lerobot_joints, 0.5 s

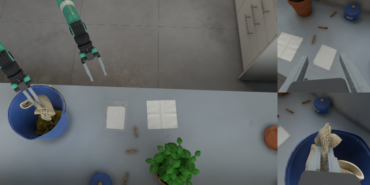R joints 16 -37 129 -3 -51 5, 227 -276 371, 61 -22 -76, -34 -94 0, 10. L joints -29 -5 100 0 -51 0, 362 3 352, 61 -33 -72, -48 -88 -1, 60. Torso joints 488. Base. Camera 821 -314 1491, -20 30 -93, 82 58 1
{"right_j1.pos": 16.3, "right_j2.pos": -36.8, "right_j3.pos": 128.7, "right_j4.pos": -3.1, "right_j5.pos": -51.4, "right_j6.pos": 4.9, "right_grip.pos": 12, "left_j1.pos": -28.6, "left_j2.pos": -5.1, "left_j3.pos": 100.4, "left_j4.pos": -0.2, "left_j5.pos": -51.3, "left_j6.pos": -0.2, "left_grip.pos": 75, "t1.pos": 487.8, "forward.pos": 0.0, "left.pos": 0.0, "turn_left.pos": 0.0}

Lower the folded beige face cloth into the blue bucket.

{"right_j1.pos": 15.8, "right_j2.pos": -35.3, "right_j3.pos": 126.3, "right_j4.pos": -2.7, "right_j5.pos": -52.1, "right_j6.pos": 4.4, "right_grip.pos": 7, "left_j1.pos": -28.6, "left_j2.pos": -5.1, "left_j3.pos": 100.4, "left_j4.pos": -0.2, "left_j5.pos": -51.3, "left_j6.pos": -0.3, "left_grip.pos": 75, "t1.pos": 487.8, "forward.pos": 0.1, "left.pos": 0.0, "turn_left.pos": 0.0}
